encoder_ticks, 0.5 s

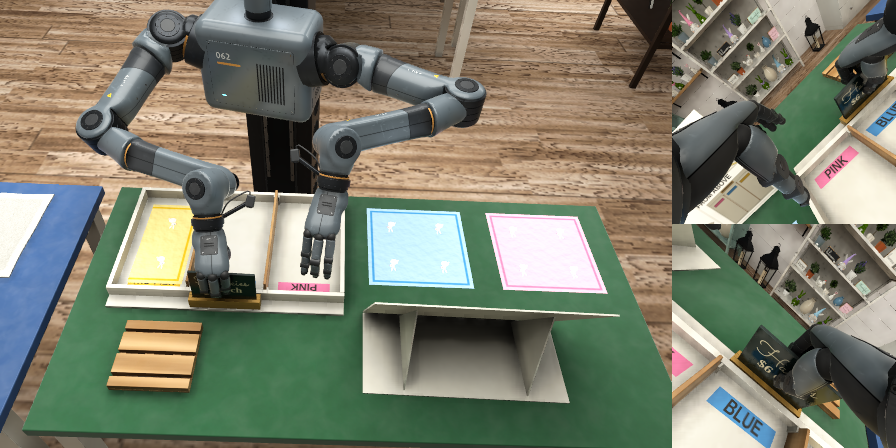R joints 61 30 -67 100 34 -73 63, 595 73 881, 2 0 -100, 95 32 2, 1, tips 17 36 124, 24 55 125, 6 54 124, -13 51 121. L joints 25 87 -23 136 58 -71 60, 518 260 974, 0 1 -100, -100 0 0, 96, tips 17 13 122, 29 -106 123, 6 -107 125, -18 -107 121. Torso joints 592. Base. Camera 1202 413 1825, -66 -11 -74, -21 98 4
2748,2387,1291,3183,2435,1213,2764,1,17,36,124,24,55,125,6,54,124,-13,51,121,2327,3038,1786,3598,2709,1241,2725,96,17,13,122,29,-106,123,6,-107,125,-18,-107,121,592,0,0,2048

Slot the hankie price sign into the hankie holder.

2733,2388,1287,3180,2425,1228,2767,0,19,50,119,23,46,122,6,53,123,-13,49,120,2327,3038,1786,3598,2709,1241,2726,96,17,13,122,29,-106,123,6,-107,125,-18,-107,121,592,0,0,2048
